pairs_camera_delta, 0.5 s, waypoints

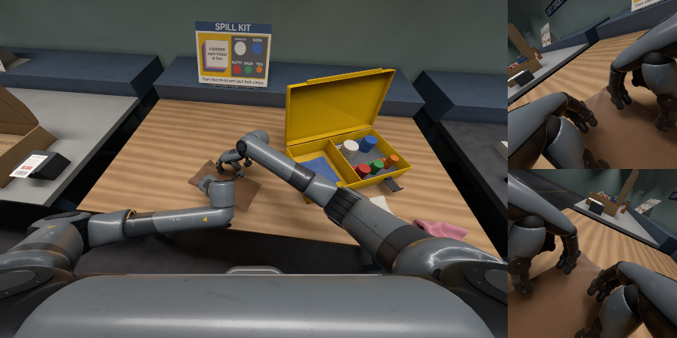R -110 17 748, -9 71 69, -95 -27 15, 52, tips 17 12 124, 27 81 124, 6 81 124, -13 40 67. L -152 81 699, 8 40 91, 82 50 -28, 52, tips 16 -12 123, 27 -80 125, 6 -81 124, -13 -40 67. Base. Head 0 55. Camera 660, 0 -57 -82

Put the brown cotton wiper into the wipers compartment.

R: position x=+0 y=+10 z=+15 grip=+1 thumb thumb_x=+0 thumb_y=+0 thumb_z=+0 index index_x=+0 index_y=+0 index_z=+0 middle middle_x=+0 middle_y=+0 middle_z=+0 ring ring_x=+0 ring_y=+0 ring_z=+1 | L: position x=+0 y=+10 z=+14 grip=-1 thumb thumb_x=+0 thumb_y=+0 thumb_z=+0 index index_x=+0 index_y=+0 index_z=+0 ring ring_x=+0 ring_y=+0 ring_z=+0 | base forward=+0 left=+0 turn_left=+0.0
